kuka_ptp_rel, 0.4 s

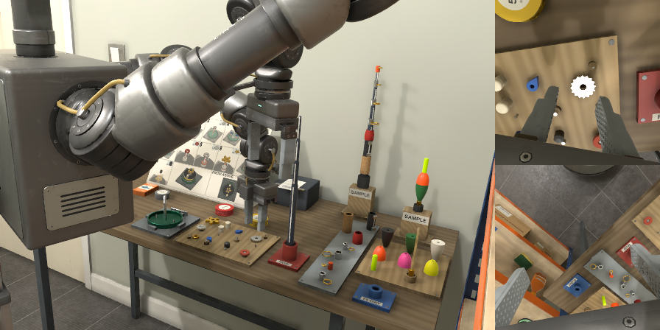R joints 142 43 -112 139 -72 36 -160, 356 -271 313, -1 0 -100, 26 97 0, 110. L joints 97 -13 -123 68 -60 19 -8, 543 -44 51, 0 0 -100, -4 -100 0, 41. Torso joints 705. Camera -195 -827 561, 64 71 -31, 75 -66 4

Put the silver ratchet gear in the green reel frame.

R: PTP_REL {A1 0.00, A2 0.20, A3 -0.08, A4 -0.01, A5 -0.08, A6 -0.04, A7 -0.22}
L: PTP_REL {A1 -0.20, A2 -0.91, A3 -0.54, A4 -1.64, A5 -0.12, A6 1.19, A7 -1.18}
